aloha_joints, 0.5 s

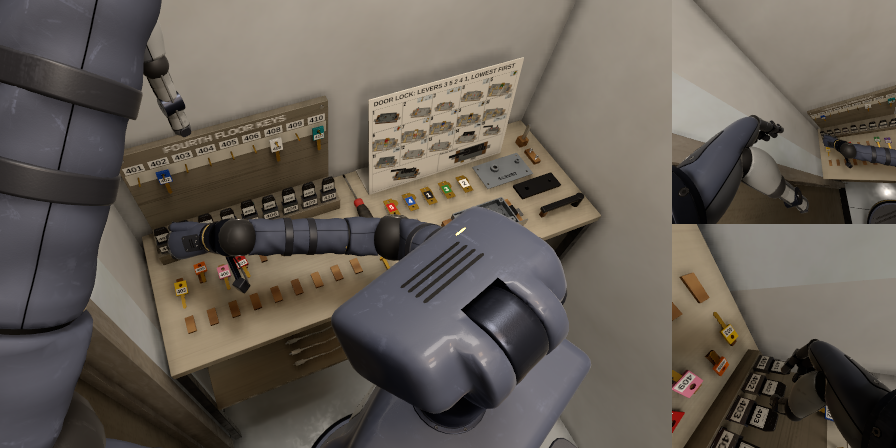R joints 45 13 -55 85 11 -56 -19, 668 -12 139, 63 -32 -71, 46 89 1, 22, tips 15 21 124, 15 73 125, 7 44 74, -10 41 66, -21 39 60. L joints 155 12 -91 59 112 -108 50, 412 48 762, 0 0 -100, -100 0 0, 96, tips 15 12 123, 21 -106 124, 4 -106 125, -13 -107 122, -28 -104 102. Torso joints 816. Base. Camera 53 176 1061, 37 -40 -84, -73 -69 1
[2.706, 0.214, -1.588, 1.030, 1.949, -1.885, 0.873, 1.00, 0.015, 0.012, 0.123, 0.021, -0.106, 0.124, 0.004, -0.106, 0.125, -0.013, -0.107, 0.122, -0.028, -0.104, 0.102, 0.787, 0.221, -0.956, 1.475, 0.187, -0.975, -0.330, 0.23, 0.015, 0.021, 0.124, 0.015, 0.073, 0.125, 0.007, 0.044, 0.074, -0.010, 0.041, 0.066, -0.021, 0.039, 0.060, 0.816, 0.000, 0.000, 0.000]

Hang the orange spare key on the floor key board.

[2.706, 0.215, -1.588, 1.031, 1.949, -1.885, 0.873, 1.00, 0.015, 0.012, 0.123, 0.021, -0.106, 0.124, 0.004, -0.106, 0.125, -0.013, -0.107, 0.122, -0.028, -0.104, 0.102, 0.843, 0.175, -0.852, 1.166, 0.760, -0.998, -0.514, 0.23, 0.015, 0.021, 0.124, 0.015, 0.072, 0.125, 0.007, 0.044, 0.074, -0.010, 0.041, 0.066, -0.021, 0.040, 0.060, 0.816, 0.000, 0.000, 0.000]
